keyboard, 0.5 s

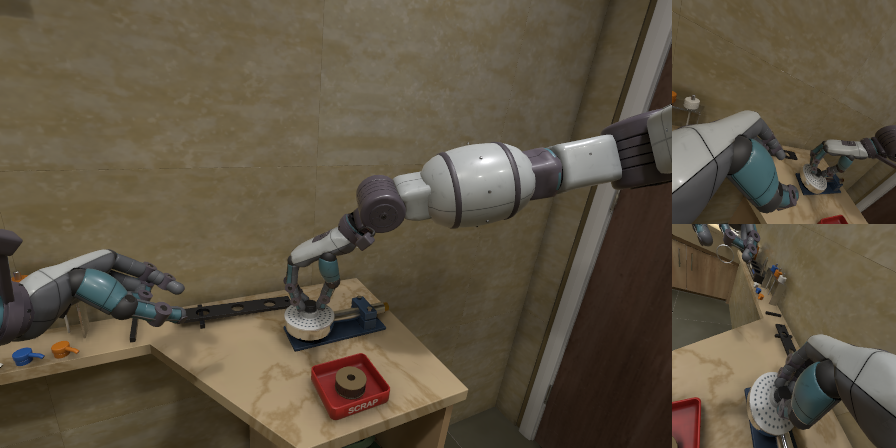R -26 391 618, 0 100 1, -95 0 30, 16, tips 16 40 152, 35 75 154, 9 77 154. L -218 282 431, 78 50 38, 42 4 -91, 29, tips 22 -24 153, 22 -92 155, 8 -54 93. Base. Camera 476, 2 33 94, 100 -6 0

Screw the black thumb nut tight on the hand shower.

R> f1 s1 e13 x14 thumb 2 0 0 index 1 1 1 middle 1 -1 0 L> x1
